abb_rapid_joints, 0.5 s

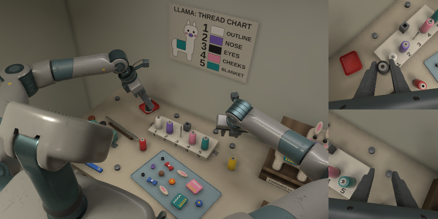R joints 80 48 -83 109 -121 74 55, 703 -238 99, 49 7 -87, 15 -99 0, 43. L joints 91 36 -91 92 -92 65 6, 729 118 148, 27 -33 -90, -77 -64 0, 29. Torso joints 680. Base. Camera -134 -248 921, 71 25 -65, 32 -95 -1
T_ROB_R: MoveAbsJ [79.5,47.6,-83.0,108.7,-121.0,73.5,55.0], vmax, fine, tool0;
T_ROB_R: g_MoveTo 43.1;
T_ROB_L: MoveAbsJ [91.4,35.8,-90.8,91.6,-91.6,64.6,6.2], vmax, fine, tool0;
T_ROB_L: g_MoveTo 29.4;
Set_torso [680.4];
Set_base [0.0,0.0,0.0];

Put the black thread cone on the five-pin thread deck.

T_ROB_R: MoveAbsJ [79.2,51.5,-83.8,112.7,-122.8,74.0,59.1], vmax, fine, tool0;
T_ROB_L: MoveAbsJ [89.6,24.3,-88.1,87.6,-86.1,62.9,-9.1], vmax, fine, tool0;
T_ROB_L: g_MoveTo 19.6;
